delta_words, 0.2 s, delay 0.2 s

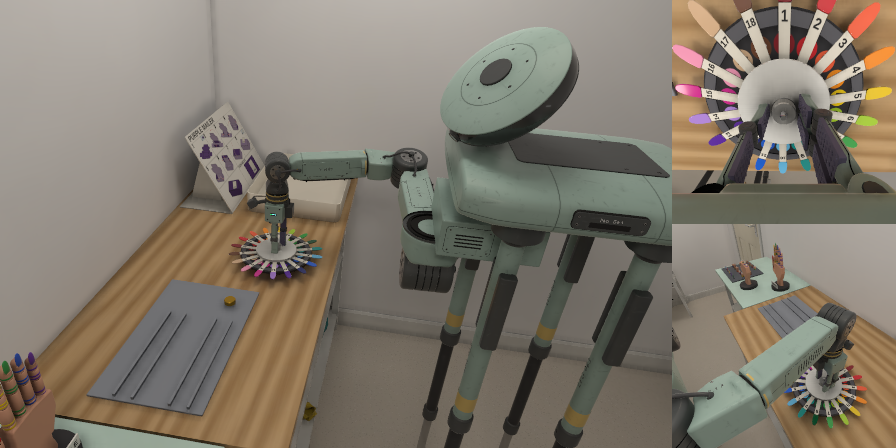R -123 794 1240, 0 100 0, 14 0 99, 37. Base. Camera 853, 3 50 87, 100 -7 0

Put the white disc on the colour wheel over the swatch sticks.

R up 15 near 1 tipaway 0 open 4 B500500500
